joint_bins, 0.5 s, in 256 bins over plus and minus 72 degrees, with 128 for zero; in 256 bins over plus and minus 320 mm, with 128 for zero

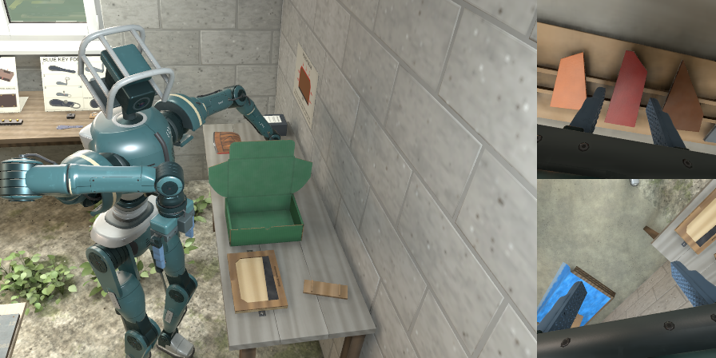R joints -20 132 35 108 -50 86 -143, 387 -284 1248, 0 0 -100, 0 100 0, 110. L joints 56 84 -122 57 -43 37 -14, 200 690 793, 0 0 -100, 58 -81 0, 54. Torso joints 494. Base. Camera 906 -932 2064, -32 74 -59, 90 44 6

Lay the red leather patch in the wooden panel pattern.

128 128 128 128 128 128 128 255 126 126 128 126 131 128 126 125 128 128 128 128
